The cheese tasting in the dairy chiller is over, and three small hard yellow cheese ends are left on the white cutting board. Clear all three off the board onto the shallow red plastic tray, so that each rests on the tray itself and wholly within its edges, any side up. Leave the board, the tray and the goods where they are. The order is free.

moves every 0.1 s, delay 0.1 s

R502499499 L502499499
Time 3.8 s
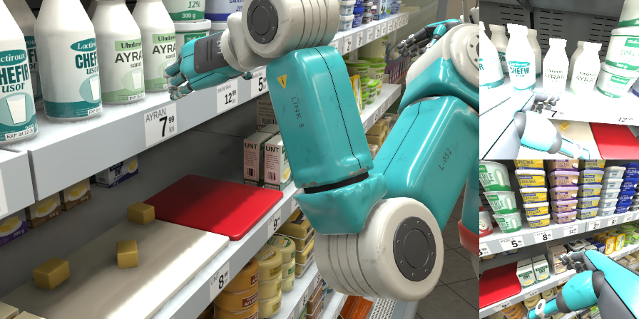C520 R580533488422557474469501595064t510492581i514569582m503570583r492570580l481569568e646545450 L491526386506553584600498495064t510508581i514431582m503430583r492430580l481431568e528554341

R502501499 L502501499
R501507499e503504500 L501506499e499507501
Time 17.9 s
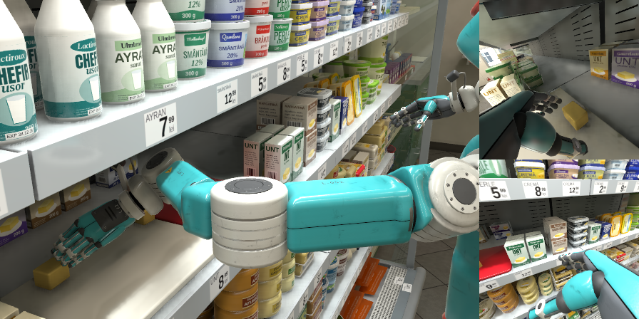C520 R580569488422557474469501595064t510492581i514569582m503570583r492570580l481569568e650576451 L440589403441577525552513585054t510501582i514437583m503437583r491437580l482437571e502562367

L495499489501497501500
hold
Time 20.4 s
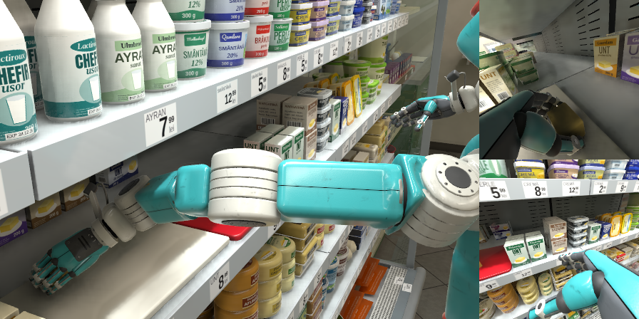C520 R580569488422557474469501595064t510492581i514569582m503570583r492570580l481569568e650576451 L432598403439576523549512586040t510497582i514446583m503448583r491450580l482443572e501557379

L504490500i500505500
L506482501t500501500i500506500
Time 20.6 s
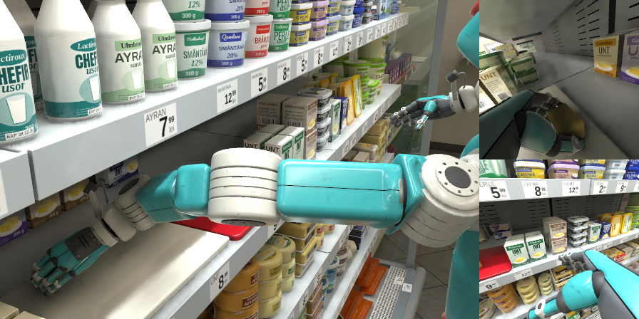C520 R580569488422557474469501595064t510492581i514569582m503570583r492570580l481569568e650576450 L432597403439576523549513586040t510498582i514448583m503448583r491450580l482440572e501556378

L507477502t500501500i500507500
L506480501t501495500i500503499m500502499r500501500
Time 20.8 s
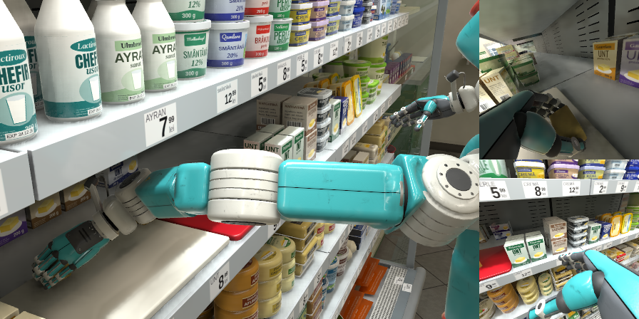C520 R580569488422557474469501595064t510492581i514569582m503570583r492570580l481569568e650576450 L433593404439576523549512586040t510499582i514451583m503448583r491450580l482441572e501555376

L505487500t501485500i500504499m500504499
L503493499t501478499i499507498m500505499r500502500l500501500
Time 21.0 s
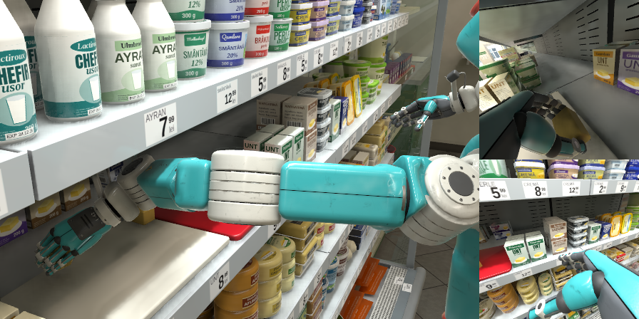C520 R580569488422557474469501595064t510492581i514569582m503570583r492570580l481569568e650576450 L433590404439576523549512586038t510499582i514452583m503449583r491450580l482441572e501555376

Lt501481498i499509497m500504499
L502498499i500511497m500506499r500503499
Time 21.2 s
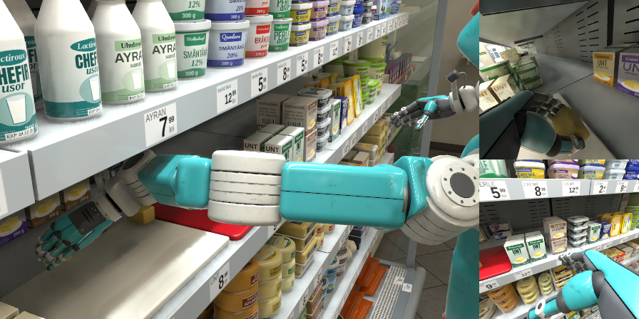C520 R580569488422557474469501595064t510492581i514569582m503570583r492570580l481569568e650576451 L434589404439576523549512586036t510496583i514451583m503450583r491450580l482442572e502555376

Li500512497l500501500
L503498499t500483498
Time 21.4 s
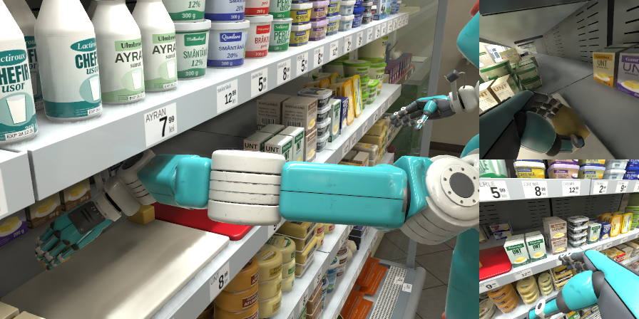C520 R580569488422557474469501595064t510492581i514569582m503570583r492570580l481569568e650576450 L433589405439576523549512586035t510496582i514451583m502451582r491450580l482442572e501555376

L504498500501501500500t500482498i500511498m500504499l500501500
L505498504501503500500
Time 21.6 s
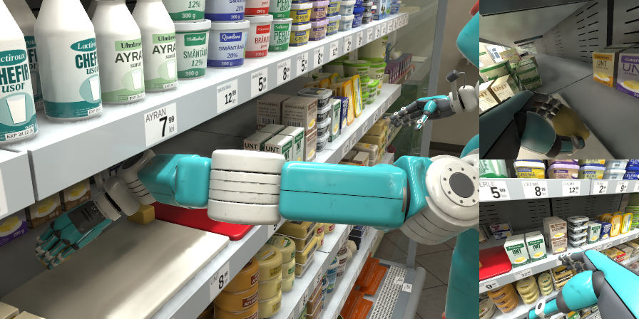C520 R580569488422557474469501595064t510492581i514569582m503570583r492570580l481569568e650576450 L434589405439576523549512586035t510497582i514452583m502451583r491451580l482443572e502555375

L508499513500507500500
L511499523500511501500
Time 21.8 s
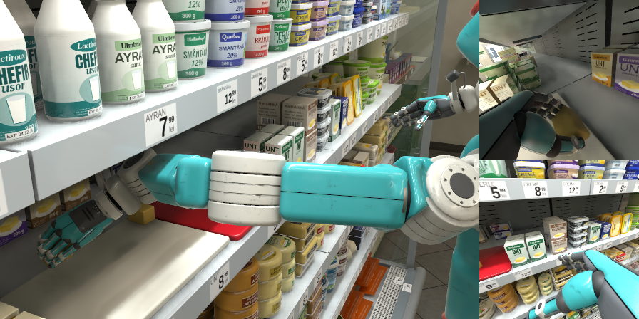C520 R580569488422557474469501595064t510492581i514569582m503570583r492570580l481569568e650576450 L434589406440576526551512585035t510497582i514452583m502451583r491451580l482443572e502555376

L515499531500515501500t499481498i499510498l500501500
L518499536500517500500
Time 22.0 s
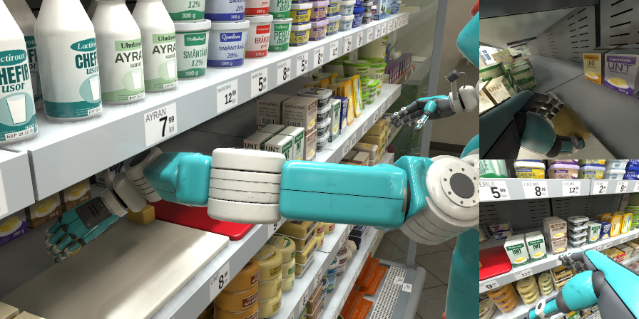C520 R580569488422557474469501595064t510492581i514569582m503570583r492570580l481569568e650576450 L436589412442576531559512580035t510497582i514452583m502451583r491451580l482443572e502554377

L521498539500518500500
L522498540500518500500
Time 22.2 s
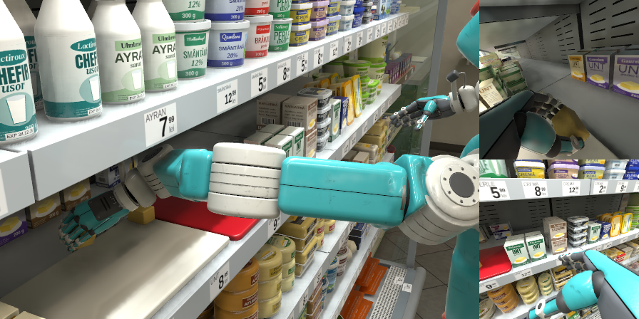C520 R580569488422557474469501595064t510492581i514569582m503570583r492570580l481569568e650576450 L440589421447576538569512572035t509496582i514452583m502451583r491450580l482444572e502553379

L523499539500519500500
L525499539500519500500
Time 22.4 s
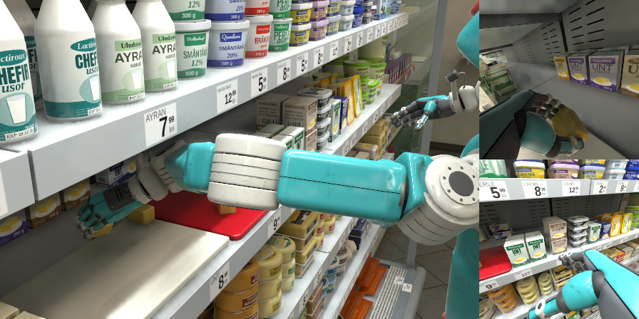C520 R580569488422557474469501595064t510492581i514569582m503570583r492570580l481569568e650576450 L444589430452576545578513562035t509496582i514452583m502451583r491450580l482444572e502551382

L526498538500518500500
L527499538500518500500
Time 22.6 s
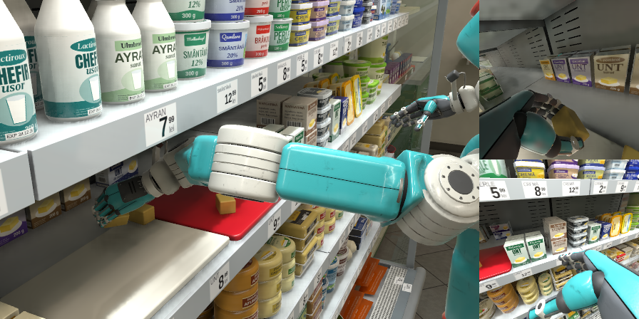C520 R580569488422557474469501595064t510492581i514569582m503570583r492570580l481569568e650576450 L450589439459576551585513550035t509496582i514452583m502451583r491450580l482444572e503550385

L528499538500519500500
L530499537500519500500
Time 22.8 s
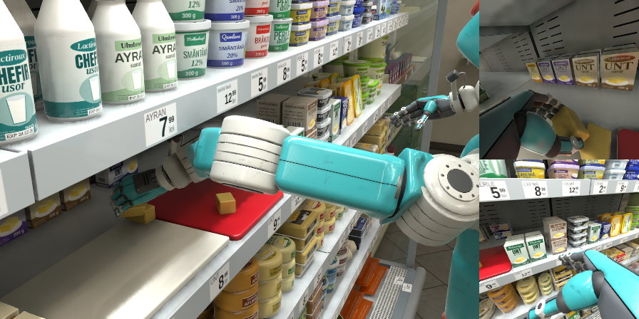C520 R580569488422557474469501595064t510492581i514569582m503570583r492570580l481569568e650576450 L455589447466576555591513539035t509496582i514452583m502451583r491450580l482444572e503549388

L531498536500518500500
L532498536500518500500t501482498m501505498r501502500l500501500
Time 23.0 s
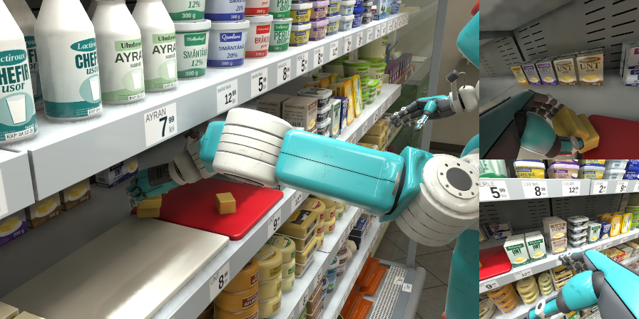C520 R580569488422557474469501595064t510492581i514569582m503570583r492570580l481569568e650576450 L461589456474576560596513526035t509496582i514452583m502451583r491450580l482444572e504548392

L533499535501519500500
L533499534500519500500
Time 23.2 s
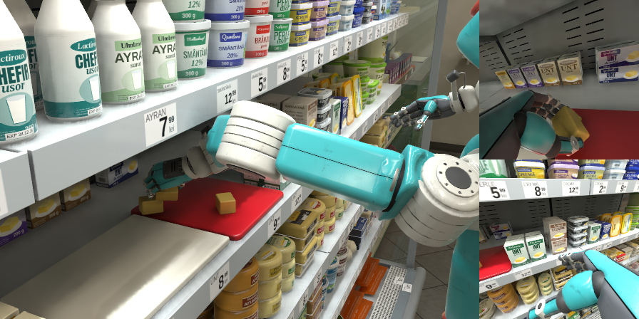C520 R580569488422557474469501595064t510492581i514569582m503570583r492570580l481569568e650576450 L468589464482576562598513512035t509496582i514452583m503451582r492450580l482445572e506547396

L534499533500518500500
L535499531500518500500
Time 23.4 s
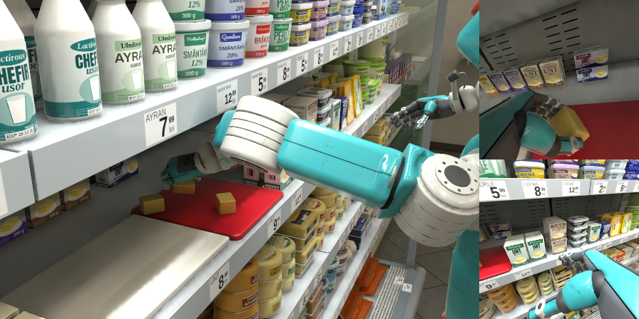C520 R580569488422557474469501595064t510492581i514569582m503570583r492570580l481569568e650576450 L475589471491576564599513499035t509496582i514452583m503451582r492450580l482445572e507547400

L533501528500517500500
L529504523500514500500
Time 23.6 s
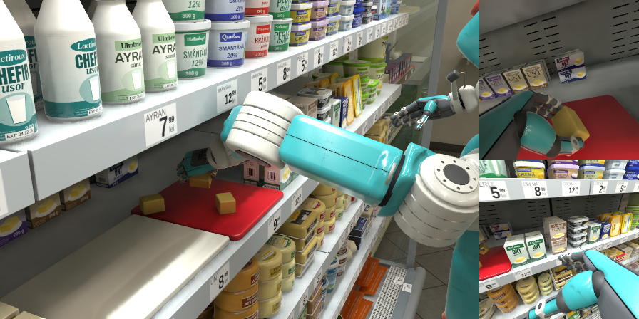C520 R580569488422557474469501595064t510492581i514569582m503570583r492570580l481569568e650576450 L483589478500576565598513486035t509496582i514452583m503451582r492450580l482445572e509547404

L521511516501510500500
L512516509501506500500t502482498m500505499l500501500e509506517
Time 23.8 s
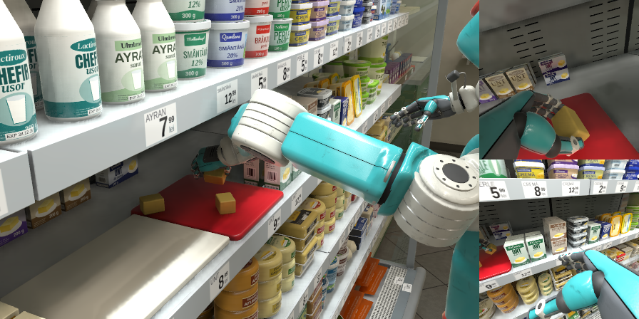C520 R581569488422557474469501595064t510492581i514569582m503570583r492570580l481569568e650576450 L488591483506576565596513477035t509496582i514452583m503451582r492450580l482445572e510548407

L504517503e511502518
L501515500e513499517
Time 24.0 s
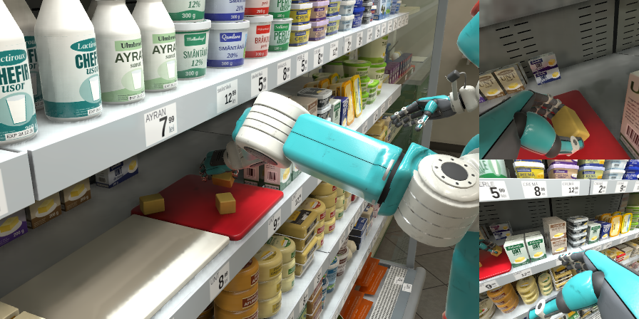C520 R581569488422557474469501595064t510492581i514569582m503570583r492570580l481569568e650576450 L490594485508576565595513473035t510496582i514452583m503451582r492450580l482446572e512548410

L500511498e510500512
L501507497t498487499i500509498m500503499l500501500e506502508
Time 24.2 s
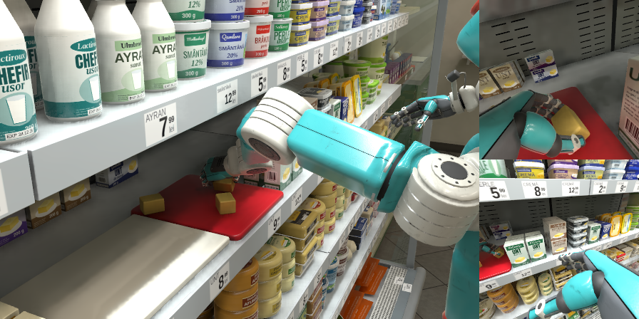C520 R581569488422557474469501595064t510492581i514569582m503570583r492570580l481569568e650576450 L490597486508576565595513473035t513496582i514451583m503451582r492451580l482446572e514548412

Lt499496500i500503499m500501500r500499500
L500502497t499501500i500499500m500499500r500498500l500499500
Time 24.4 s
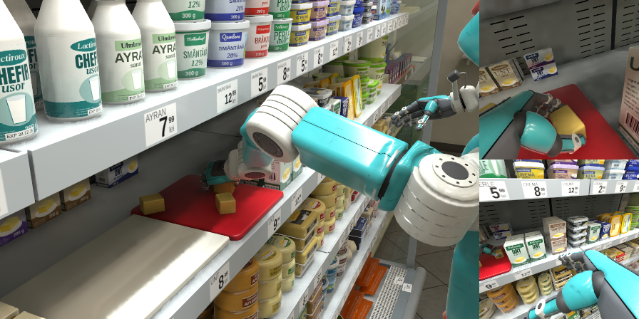C520 R581569488422557474469501595064t510492581i514569582m503570583r492570580l481569568e650576450 L490598486508576565596513473036t513496582i514450583m503451582r492452580l482446572e515548413

Lt499504500i500497500m500497500r500496500l500496500
Lt499505500i500496500m500495500r500494500l500495500
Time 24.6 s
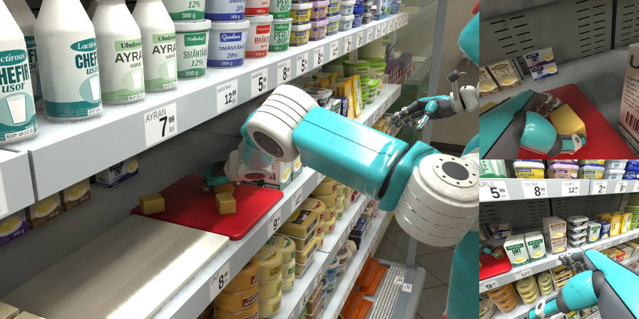C520 R581569488422557474469501595064t510492581i514569582m503570583r492570580l481569568e650576450 L490599486508576565595513473038t513498582i514449583m503450582r492450580l482446572e515548413

L501499498500500500500t498509499i500486499m500488500r500488500l500493499
Lt498504500i500489500
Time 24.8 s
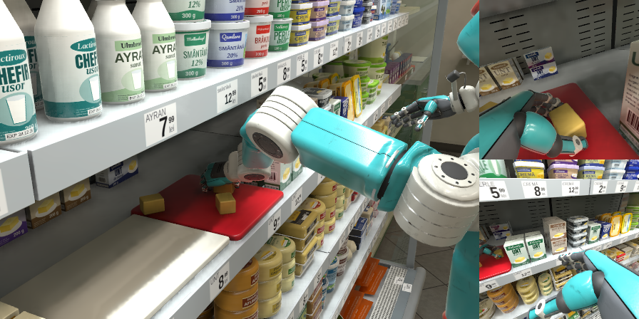C520 R580569488422557474469501595064t510492581i514569582m503570583r492570580l481569568e650576450 L490599486508576565596513473045t512501582i514446583m503447582r492446580l481442572e515548413

Lt498499500r500493500l500496498
Lm500497500
